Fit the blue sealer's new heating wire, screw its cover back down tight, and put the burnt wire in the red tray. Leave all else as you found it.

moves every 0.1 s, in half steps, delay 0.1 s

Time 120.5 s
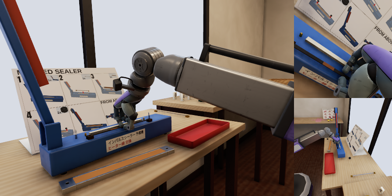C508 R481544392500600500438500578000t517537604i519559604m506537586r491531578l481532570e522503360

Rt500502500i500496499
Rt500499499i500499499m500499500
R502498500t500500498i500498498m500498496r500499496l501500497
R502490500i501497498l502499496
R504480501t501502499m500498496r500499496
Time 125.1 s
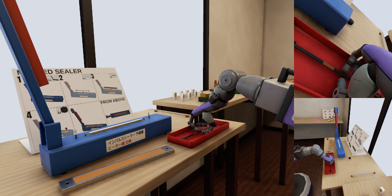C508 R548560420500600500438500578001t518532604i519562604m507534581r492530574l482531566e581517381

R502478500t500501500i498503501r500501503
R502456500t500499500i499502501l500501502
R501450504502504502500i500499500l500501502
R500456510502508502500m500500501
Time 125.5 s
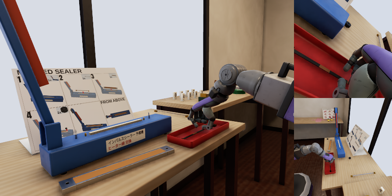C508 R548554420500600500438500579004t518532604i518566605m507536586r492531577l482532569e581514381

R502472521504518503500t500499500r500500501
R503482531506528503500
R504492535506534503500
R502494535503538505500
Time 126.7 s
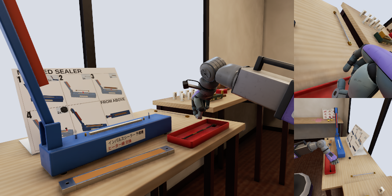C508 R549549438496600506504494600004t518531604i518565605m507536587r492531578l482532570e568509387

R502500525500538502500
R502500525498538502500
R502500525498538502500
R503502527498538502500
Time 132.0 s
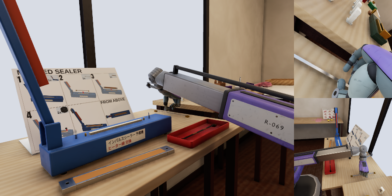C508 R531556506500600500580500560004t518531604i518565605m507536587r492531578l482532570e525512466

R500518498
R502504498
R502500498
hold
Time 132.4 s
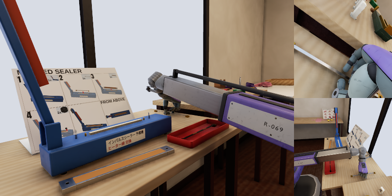C508 R531561506500600501580499560004t518531604i518564605m507536587r492531578l482532570e525516466

Rt500502500i500499500
Rt500505500i501496500
hold
Ri501496500
Rt500502500i500495499
Ri500495499
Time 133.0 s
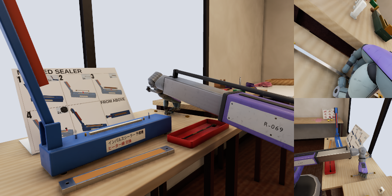C508 R531561506500600500580500560000t518536604i519560604m507536587r492531578l482532570e525516466

Rt500502500i501495499
Rt500503500i501495499
Rt500501500i500499500
Rt500501498i500498498m500499498r500499498l501500499
Rm500498496r500499496l501499496
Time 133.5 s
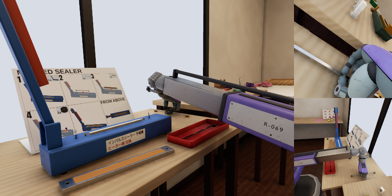C508 R531561506500600500580500560000t518537605i520555604m507536587r492531578l482532570e525516466

R502488498t501503498i501496497m500498496
R502478498t500503499m500498496r500499496l501499496
R501472496500498500500i500497499m500499496r500499496l501500496
R500470490m500499496r500499496l501500497
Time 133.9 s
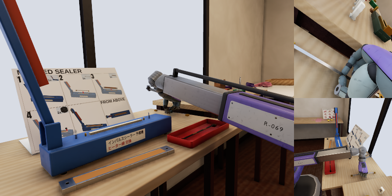C508 R531559506500600500580500560000t518538604i520555603m507534583r492530575l482531566e525514466

R499466463500492500500r500499496
R498462435500486500500m500500497r500500497l501500499
R492460407500478500500
R489462394500472500500
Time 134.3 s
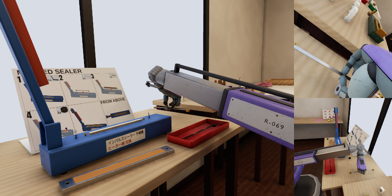C508 R530552499500600500576500564000t517538604i519555603m507533579r492529571l483531563e526509458

R483464391500466502500
R481466393498462502500
R478470398498462500500
R475474404500460500500
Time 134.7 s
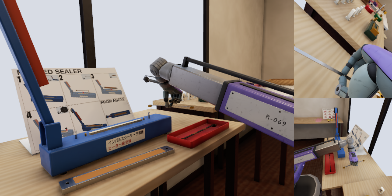C508 R527545477500600500559500581000t517538604i519555603m507534578r492530570l483531562e529503434

R474476408500460500500
R475476414498460500500
R471478415498460500500
R468480417498460502500
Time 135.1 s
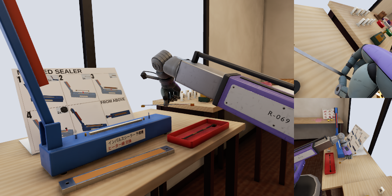C508 R521540458500600501534499594000t517538604i519555603m507534578r492530570l483531562e532500414

R468482421500460502500
R465482423500460502500
R461482424498460500500
R457484423498460500500
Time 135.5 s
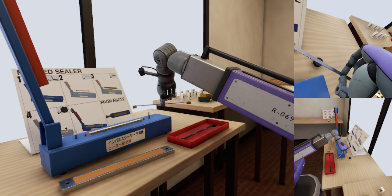C508 R514536440500600501505499600000t517538604i519555603m507534578r492530570l483531562e534498398

R455484421498460502500
R451486420498460502500
R443488421500460502500
R437490420500460502500
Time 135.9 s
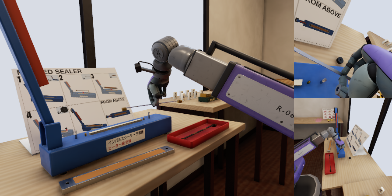C508 R504533424500600500476500597000t517538604i519555603m507534578r492530570l483531562e533495386

R429494418498460500500
R423500421498464500500
R419512429498470502500
R422526437498474502500
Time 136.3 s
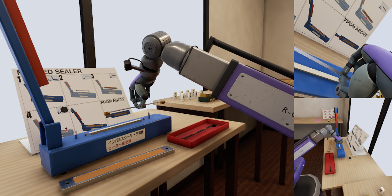C508 R489532407501600501451500587000t517538604i519555603m507534578r492530570l483531562e526494375

R442536459498482502500
R465540477498488502500
R487526494
R496508499500498502500
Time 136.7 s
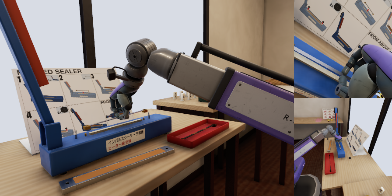C508 R477539397501600500439500579000t517538604i519555603m507534578r492530570l483531562e518500370

hold
R502498500
hold
hold
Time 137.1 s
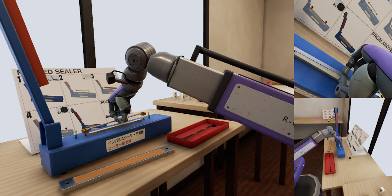C508 R476541397500600500438500578000t517538604i519555603m507534578r492530570l483531562e518501370

R504498503
hold
hold
hold
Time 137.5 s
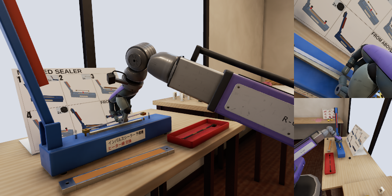C508 R476541397500600500438500578000t517538604i519555603m507534578r492530570l483531562e518501370

R502500500
Rt501503498r500500498
R502498502
R502498502498502502500
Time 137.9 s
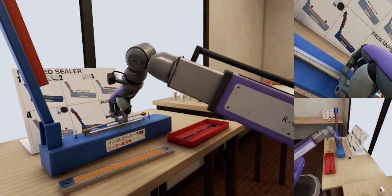C508 R476541397500600500438500578000t517538604i519555603m507534578r492530570l483531562e518501370

hold
hold
R502498500500500502500
hold
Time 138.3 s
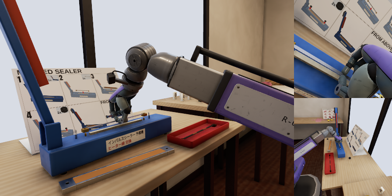C508 R476541397499600499439500579000t518538604i519555603m507534578r492530570l483531562e518501371

hold
hold
hold
hold
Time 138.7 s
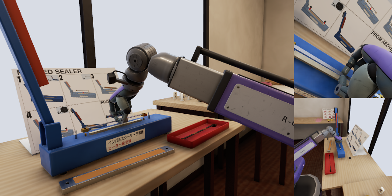C508 R476541397498600499439500579000t518538604i519555603m507534578r492530570l483531562e519501371

hold
R502498500500498500500
hold
hold
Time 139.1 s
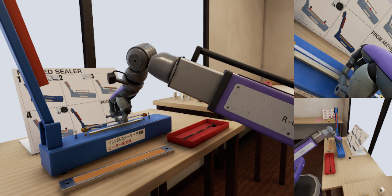C508 R476541397499600499438500579000t518538604i519555603m507534578r492530570l483531562e519501371

hold
hold
R502502500
R502506500
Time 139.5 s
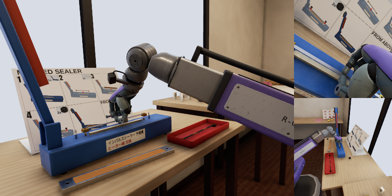C508 R476541397499600499438500578000t518538604i519555603m507534578r492530570l483531562e519501371

R502508500
R502508500
hold
R502502500
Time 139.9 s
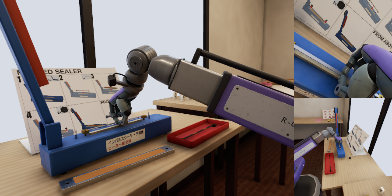C508 R476543397499600499438500578000t518538604i519555603m507534578r492530570l483531562e519503371

hold
hold
Rt500502499i500498499
Rt500501500i500499500r500500499
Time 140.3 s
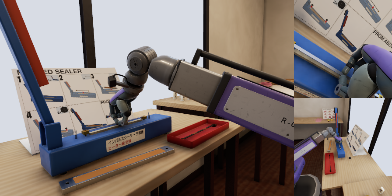C508 R476543397499600499438500578000t518538603i519555603m507534578r492530570l483531562e519503371

Rt500499500i500501500r500500501
Rr499500500
Rt500498500r500500499
Ri500501500r500500499
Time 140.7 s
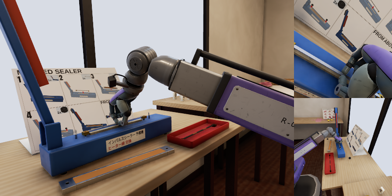C508 R476543397499600499438500578000t518538603i519556604m507534578r492530571l483531562e519503371

Rt500496500i499502500
Rt500496501i499503501
R502496500t500498500i500502500m500500501
R502486500t500496501i499505501m500501503r499501503l500500503
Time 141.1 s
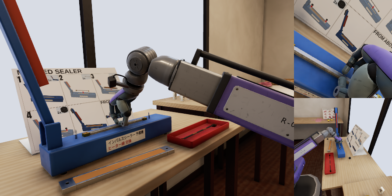C508 R476543397499600499438500578000t518534603i519558604m507534578r492530571l483531562e519503371

R502476502t500498500l499501506
R497472504500498500500m499502504
R495472505502496498500t500501500i500502500r500501503l500501505
R495474505502494498500m500501503r500501503l500501504
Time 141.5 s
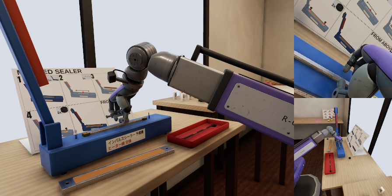C508 R476540398499600499437500578003t518531604i518563605m507535581r492531574l482532566e518500371

R495478505m500501503
R497484506500498500500r500500502
Rm500501502
Rm500500502
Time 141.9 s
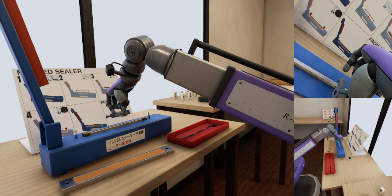C508 R474535399500600500435500576003t518532604i518564605m506536584r492532578l482532570e517496372

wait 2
Rt500497504i499504506m499502504
Rt500488511i498517514m498512519
Rt499471517i500529514m498533533
Rt500465514i505531509m499554533
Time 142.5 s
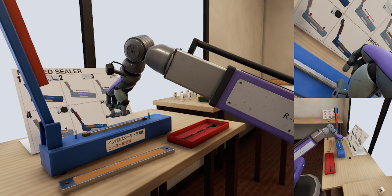C508 R474535399500600500435500576010t518529608i517569611m506539591r492531578l482532570e517496372

Rt499471507i506522502m498553519
Rt500482502i505510500m503537505
Ri503506499m502521499
Rt498497500
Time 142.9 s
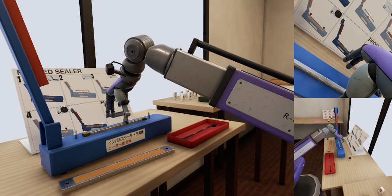C508 R474535399500600500435500576090t517493622i522600620m504596623r492531578l482532570e517496372

R502498498t498501500i501501500m501497500
R507496485t498505499i500496501m501490500
R512492470502500502500t499509500i500493502m500487500
R515490452503502507500t499511500i500491503m500489500
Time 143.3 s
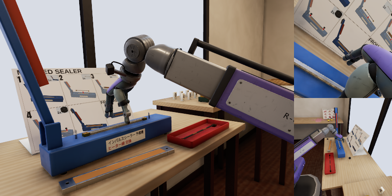C508 R475535398500600500435500576093t516492622i524602620m506599623r492531578l482532570e517496371

R519490438503502509500t500511500i500493502m500489500
R521494429501504506500t500511500i500493502m500489500
R523498427501506504500t500510500i500492501m500494500
R522504423t500509500i500490501m500495500
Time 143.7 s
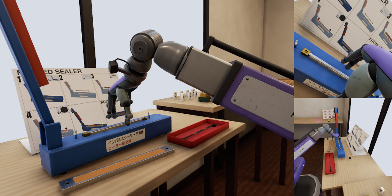C508 R478533386495600502437495577069t515505622i524592622m506585623r492531578l482532570e523496360

R522512425500504500500t500507500i500489500m500496500
R518524432498506498500t500505500i500496500m500497500
R517536440497506495500t500499500i500497500
R514546456497504493500t500499500i500498500
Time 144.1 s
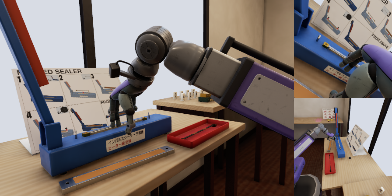C508 R482536370494600503440494580051t515514622i524581623m506580623r492531578l482532570e527500346

R509550471497502491500t500501500
R505544485497502493500i500499500m500498500r500500499
R503532494497500495500t500505499i500498500m500497499r500499496l501499497
R502516498t500499500i501500500m500499500r500500499l500500501
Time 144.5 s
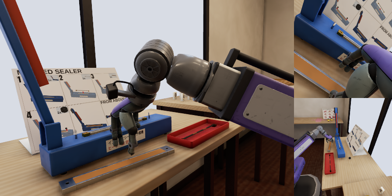C508 R484546363499600501442498581050t515515622i524579623m506579623r492531578l482532570e526507340

Rt500504499i500497500m500498500r500500499l501500500
Rt500499500i500501500m500502500r500500502l500501502
hold
R500502502m500502500
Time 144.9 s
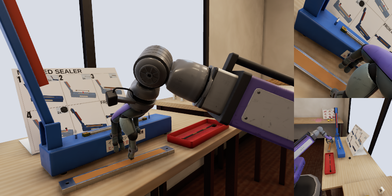C508 R484548363500600500441500581046t515517622i524578623m506578623r492531578l482532570e526508341

R500514502
R500528502
R500534500
R502532500
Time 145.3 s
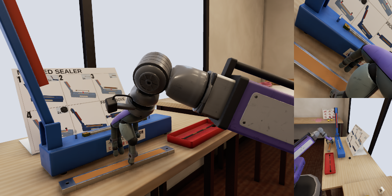C508 R484552363500600500441500581048t515516622i524579623m506579623r492531579l482533570e526511341

R502520500
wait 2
Rt500502500i500499500m500499500
Rt500505500i500495500m500495500
Rt500509500i500492500m500492500
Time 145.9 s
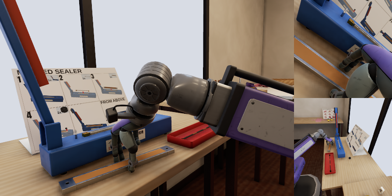C508 R484556363500600500441500581048t515516622i524579623m506579623r492531579l482533570e526515341

Rt500510500i500489500m500489500
Rt500506500i500494500m500490500
Rt500496500i500496500m500498500
Rt500505498i499496499m500498499r500500498l501500500
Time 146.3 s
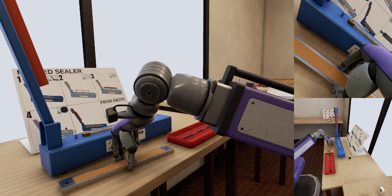C508 R484556363500600500441500581033t515523622i524571623m506570623r492531579l482533570e526515341

Rt501514496i499494499m500496498r500499496l501499497
Rt502521494i499492498m500494497
Rt502519495m500493498r500499496l502499496
Ri499490498m499491497r500499496l502499496
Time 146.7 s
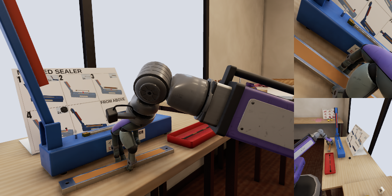C508 R484556363500600500441500581032t515523621i524570623m506570623r492531576l482532568e526515341

Rr500499496
Rr500499496l501499496
R502496500r500499496l501499496
R508482503
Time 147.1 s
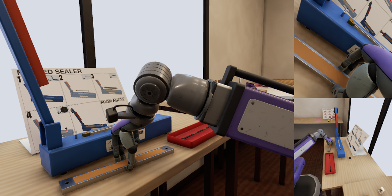C508 R484556363500600500441500581031t515524622i524570623m506570623r492529572l484531564e526515341

R513466504t501518495r500499496l500500497
R524456513r500499496
R531452522500498500500
R536446539500494500500r500500496l500501498
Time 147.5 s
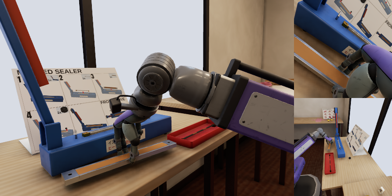C508 R486551364500600500441500581031t515524622i524570623m506570623r492528568l483530559e529510342

R535440553500492500500
R525448555500492500500
R511458553500494500500
R485462562500492500500r500501497
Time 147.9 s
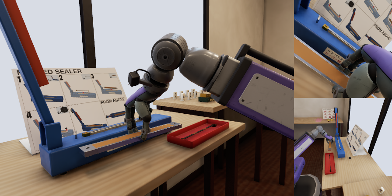C508 R492540373500600500437500578031t515524622i524570623m506570623r492528565l483531557e535502350

R460460574500490500500
R439466580500490500500
R429476577500492500500
R438492562502494502500
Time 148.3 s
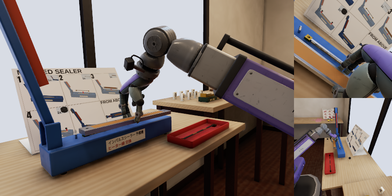C508 R485532387500600500432501574031t515524622i524570623m506570623r493529564l483531557e528494363

R456504541
R478506518
R493502505500500500500
hold
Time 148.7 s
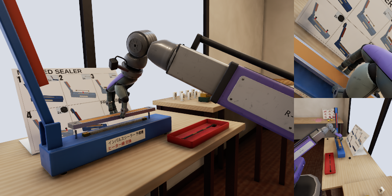C508 R475532397500600500430500572031t515524622i524570623m506570623r493529564l483531557e518493372

hold
R502498498
R503500496
hold
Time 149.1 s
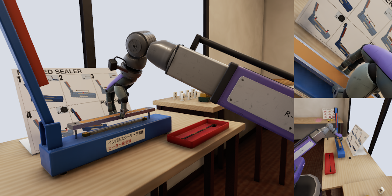C508 R475532397500600500430500572031t515524622i524570623m506570623r493529564l483531557e518494372

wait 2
R502500500
R502504500
R502508500
R502508500
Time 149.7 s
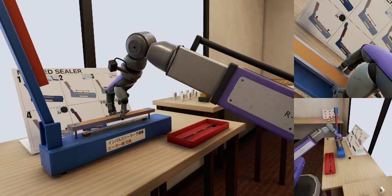C508 R475533397500600500430500572031t515524622i524570623m506570623r493529564l483531557e518494372

R502508500
R504508501
R504508501
R502508500
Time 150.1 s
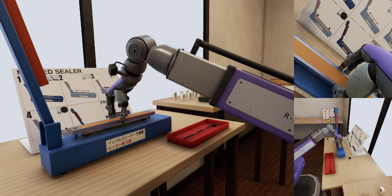C508 R475536397500600500430500572031t515524622i524570623m506570623r493529564l483531557e518497371

R502508500
R502508500
R502508500
R502508500
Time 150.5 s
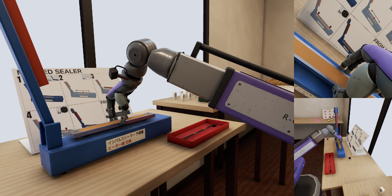C508 R475538397500600500430500572031t515524622i524570623m506570623r493529564l483531557e518498371

R502506500
hold
hold
R502498500500500498500t502514497i499492499m500494498
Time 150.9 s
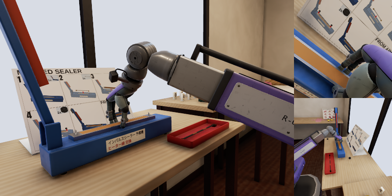C508 R475540397500600500430500572031t515524622i524569623m506570622r493529564l483531557e519500371

Rt501505499i500497499m500498499r500500499
Rt500499500i500501500m500501500r500501500
Rr499500500
Rt500499500i500501500m500501500r499500500
Ri500501500m500501500r500500499
Rt500498500i500503500m500503500r500500499
Ri500502500m500502500
